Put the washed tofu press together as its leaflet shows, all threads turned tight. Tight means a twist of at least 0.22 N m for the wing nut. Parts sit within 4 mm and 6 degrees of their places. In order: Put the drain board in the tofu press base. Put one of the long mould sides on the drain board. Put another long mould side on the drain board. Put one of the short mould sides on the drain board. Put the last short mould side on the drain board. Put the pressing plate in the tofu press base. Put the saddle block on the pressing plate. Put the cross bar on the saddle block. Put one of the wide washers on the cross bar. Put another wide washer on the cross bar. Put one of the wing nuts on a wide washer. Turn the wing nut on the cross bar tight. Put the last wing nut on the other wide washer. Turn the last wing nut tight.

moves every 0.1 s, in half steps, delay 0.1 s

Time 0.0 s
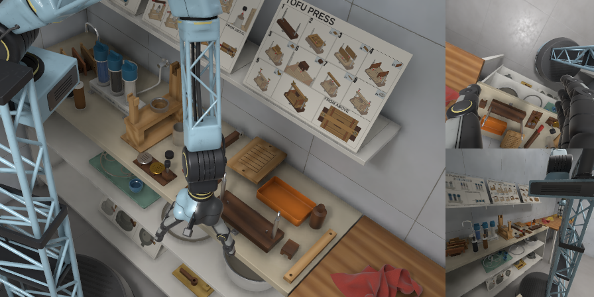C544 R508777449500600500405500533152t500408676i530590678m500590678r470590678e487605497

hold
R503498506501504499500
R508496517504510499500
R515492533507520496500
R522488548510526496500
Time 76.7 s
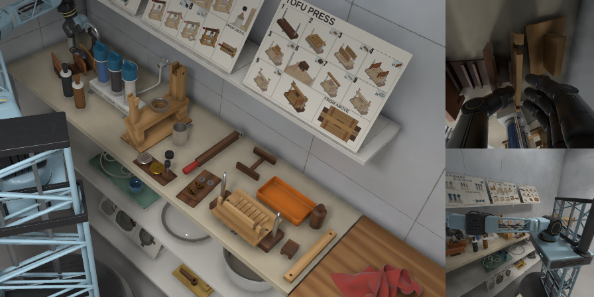C544 R387838728534594491583475549016t500479675i530519678m500519678r470518678e322763627

R509512497486500511500
R507512496486500511500
R503512497487500513500
R504510499489500511500
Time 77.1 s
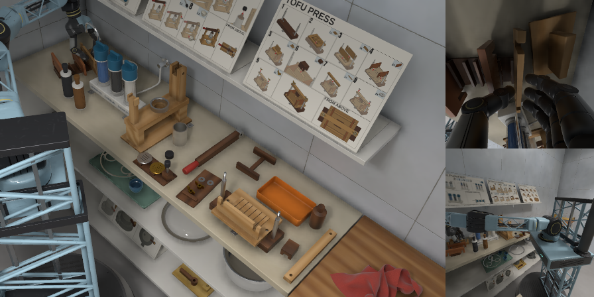C544 R388840727528594483585484551016t500479675i530519678m500519678r470518678e330763631

R501508499489500511500
R501508499490500510500
R503504500491500508500
R501502499493498507500
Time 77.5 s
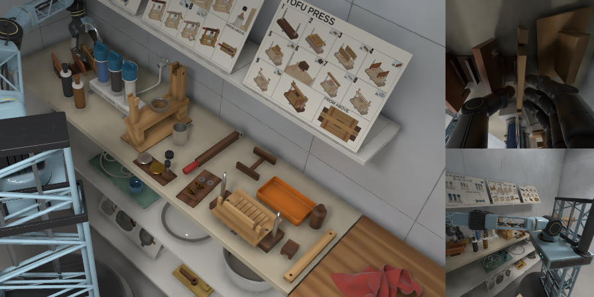C544 R388841727521595475586494551016t500479675i530519678m500519678r470518678e339764634

hold
hold
R500500500
Rt500503500i500497500m500497500r500497500
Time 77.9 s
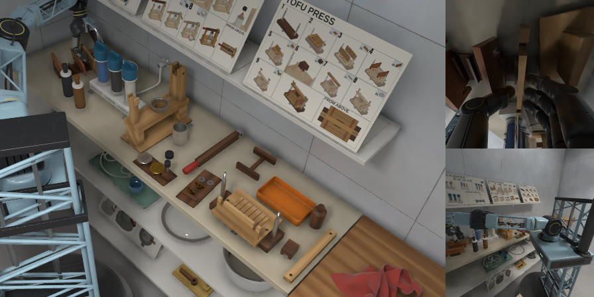C544 R388842727519594473585498552016t500479675i530519678m500519678r470518678e342765635

Rt500504500i500495500m500495500r500495500
hold
Rt500504500i500495500m500495500r500495500
Rt500504500i500495500m500495500r500495500
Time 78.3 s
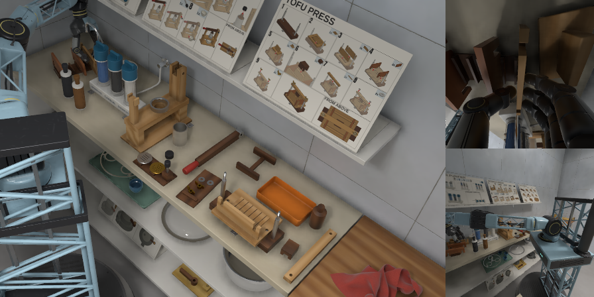C544 R388842727518594473585499552010t500482675i530515678m500515678r470515678e343765635

Rt500499500i500495500m500495500r500499500
Rt500503499i500498499m500498499r500498499
Rt500512495i500495497m500495497r500494497
Rt500521491i500492496m500492496r500490496
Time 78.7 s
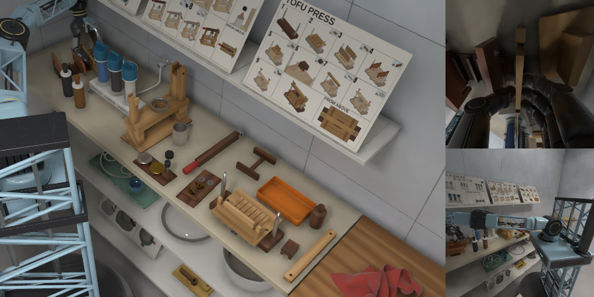C544 R388842727518594473585498552007t500481676i530512678m500512679r470513678e343765635

Rt500522490i500491496m500490496r500489496
Ri500489496m500489496
hold
Rr500489495
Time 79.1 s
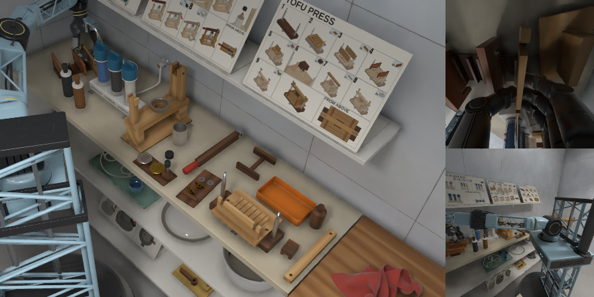C544 R388842727518594473585498552004t500485675i530512678m500512678r470512678e343765635

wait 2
R500494500497500500500
R501490499494500497500
R503486497493500496500
R501486496492500494500
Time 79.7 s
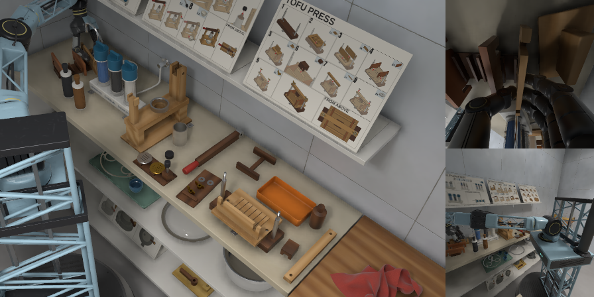C544 R389841727520594470585499552004t500485675i530512678m500512678r470512678e344765636

R501484496492500494500
R501486496494500494500
R500486497497500491500
R497488497499500490500
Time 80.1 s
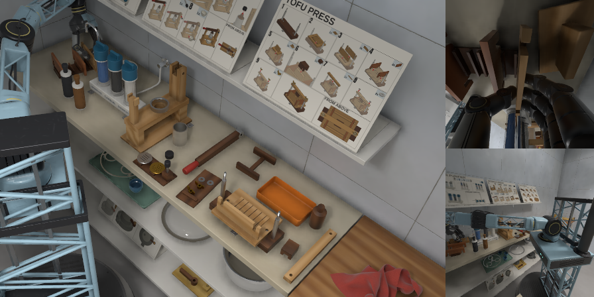C544 R389838726523591466585497552004t500485675i530512678m500512678r470512678e347766637

R497490497499500490500
R496492496500500489500
R494492497502498487500
R492494497502498487500
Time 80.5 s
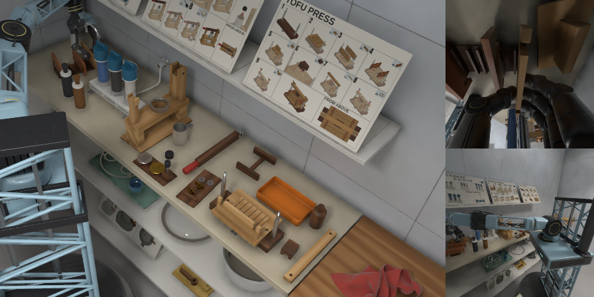C544 R389836725530589466585491552004t500485675i530512678m500512678r470512678e344767636

R493494499502498487500
R493494499503498486500
R490492498506498486500
R489490497506498486500e456510487
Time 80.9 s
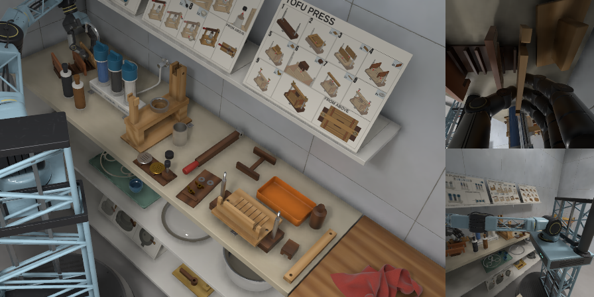C544 R387835725539587468583483553004t500485675i530512678m500512678r470512678e338768634

R487490496506498486500
R484488496507498485500
R480484494510498485500
R475474491511498486500
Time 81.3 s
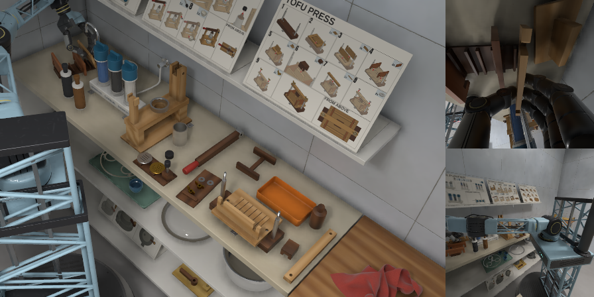C544 R385833724547584473580472553004t500485675i530512678m500512678r470512678e329769631

R469460488514496492500
R465448487516496496500
R463438486518496502500
R463432486517496506500e441450454
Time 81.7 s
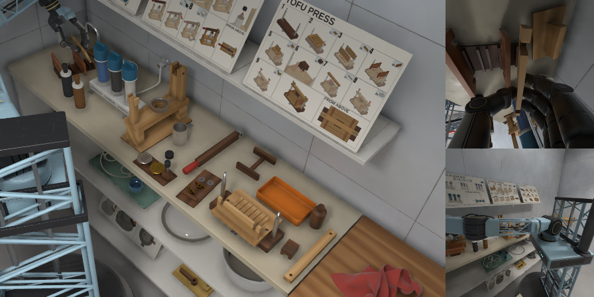C544 R379824722552584482577463551004t500485675i530512678m500512678r470512678e315765624

R468430487514496506500e454456461
R472436488511498503500
R483462494507500501500
hold
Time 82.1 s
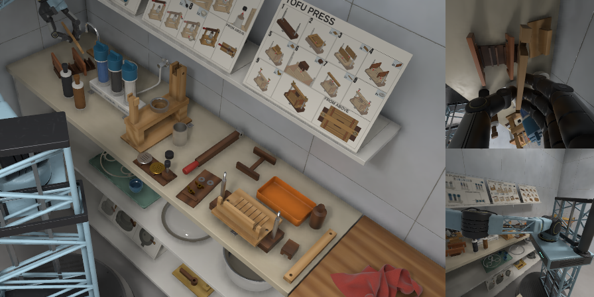C544 R372812720549587492578461549004t500485675i530512678m500512678r470512678e305756615

hold
hold
hold
R500492477499498501500
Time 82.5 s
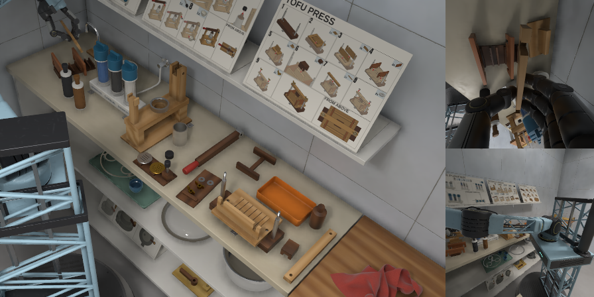C544 R372811720549587492578461549004t500485675i530512678m500512678r470512678e304754615

R500488452499496501500
R502480425500494503500e441470443
R508478411499494501500e437472436
R518476401499494501500
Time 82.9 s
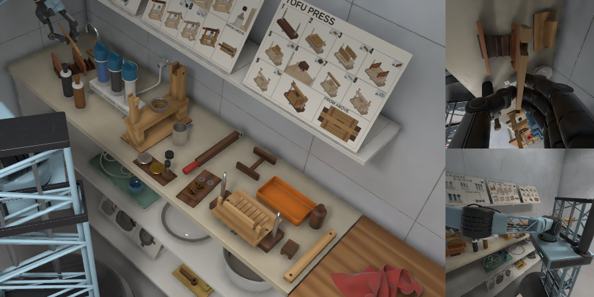C544 R372809710548588493577462552004t500485675i530512678m500512678r470512678e298751608

R526474396499492501500
R535472393499492501500e454452430
R541472393496492501500e464456437
R545472394496492501500e472456443
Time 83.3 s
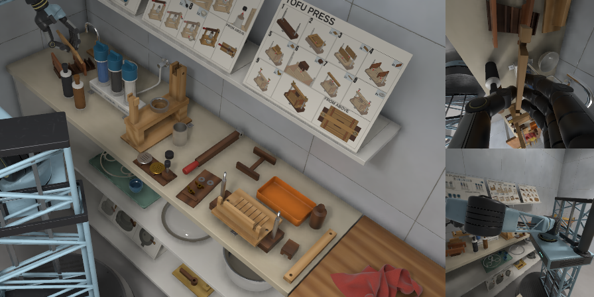C544 R379803686546588496574464557004t500485675i530512678m500512678r470512678e285739591

R550472397496492501500i500488494m500489495r500490496e479450445
R555470399496494501500e489448452
R556472400496494501500e493450456
R560472402496492501500e499448459
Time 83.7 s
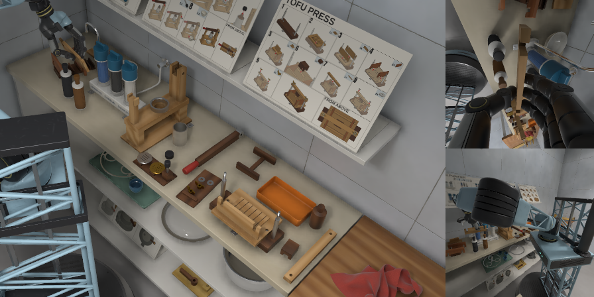C544 R388799668545589497572466561004t500484675i530512677m500512678r470512678e283731583

R562472403497492503500e505444462
R563472404497492503500e510442465
R566474404496494501500e516442468
R566474404496494501500e520442472
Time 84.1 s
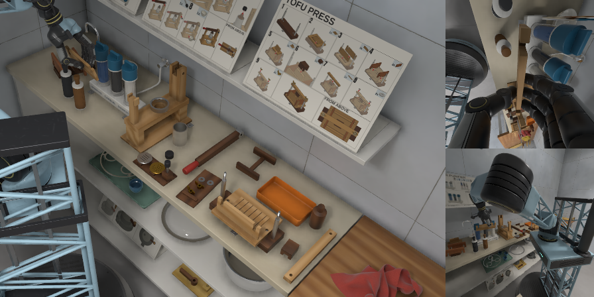C544 R400794649543590498569468566004t500485675i530512677m500512678r470512678e283719575

R569476407496492501500e526442475
R573476409496492501500e530442479
R574478410496494501500e537444483
R574480413496494501500e541444488
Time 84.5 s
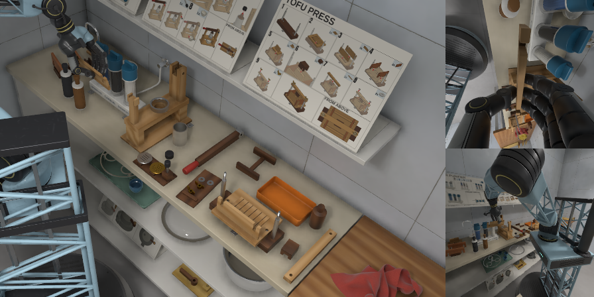C544 R414789630542591499565471570004t500485675i530512677m500512678r470512678e289707569

R576482414497494503500e547442491
R579484417496494501500e552444496
R581488423496494501500i500489495e559446501
R584492426496494501500e565446506
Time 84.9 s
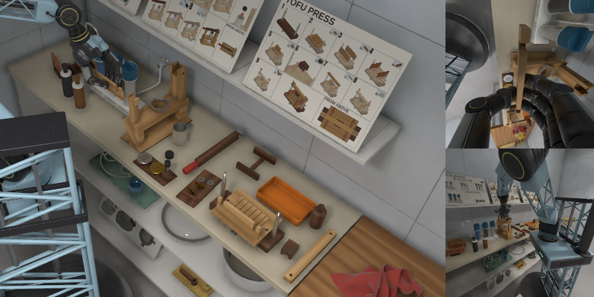C544 R429786613540592499563474573004t500485675i530512677m500512678r470512678e298694566

R586494427496494501500
R587496429496496501500
R587498432497496500500
R588500436497496500500
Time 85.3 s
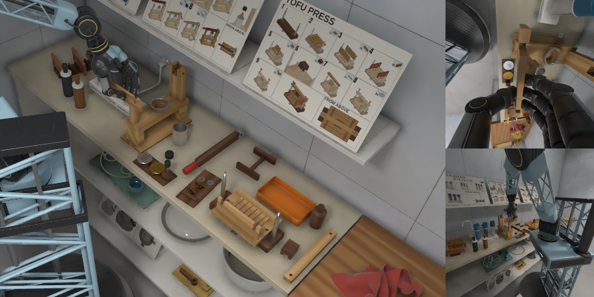C544 R445785599538593499560477576004t500485675i530512677m500512678r470512678e313682567

R590502437497496500500
R591504439496498501500e599460512
R592508440496498501500e602464512
R590508446
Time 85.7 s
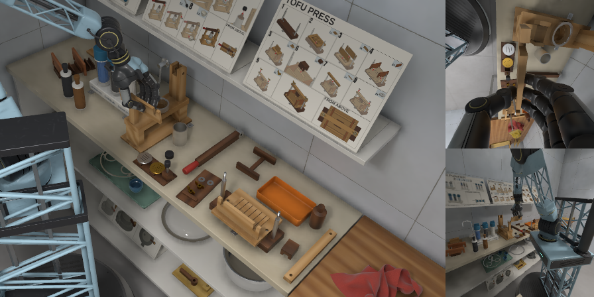C544 R463786586536593498558479578004t500485675i530512677m500512678r470512678e333672567

R587510448497498500500
R580508455e596470490
R570508462497500500500e586476491
R565508467
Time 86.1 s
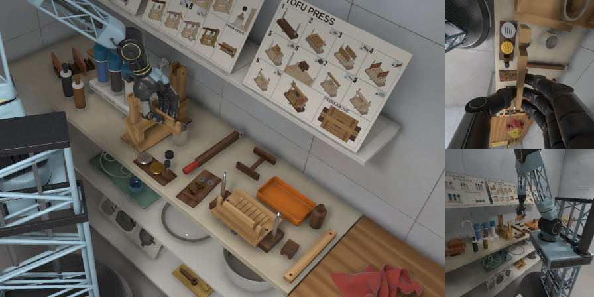C544 R479789577535593497558481580004t500485675i530512677m500512678r470512678e354665567

R561510468497500500500
R561510471
R558510471499500499500e556508523
R557510472499500499500e551516540
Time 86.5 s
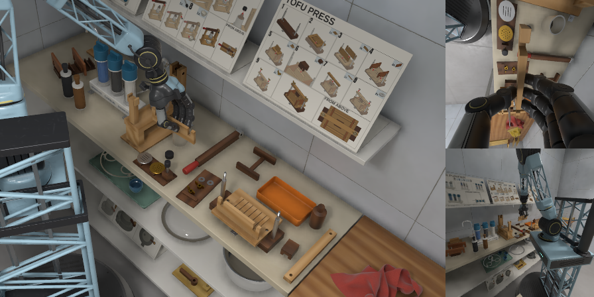C544 R491791570535594495558483580004t500485675i530512677m500512678r470512678e369662566

R558514471497500500500e552524550
R561516471e559526549
R563516467499502501500e560530550
R564516468e565536554
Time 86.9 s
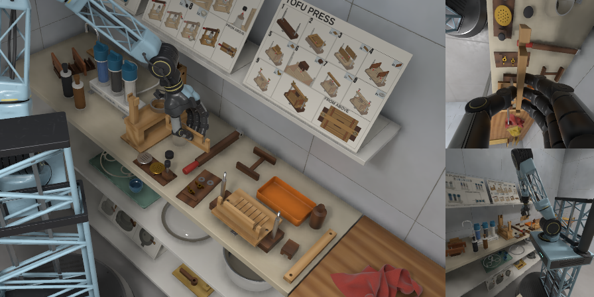C544 R503794564534594494558484580004t500485675i530512677m500512678r470512678e380667576

R571522464497502500500e573546560
R578526463e582548555
R580528461497502500500e589540533
R578528460e592530514
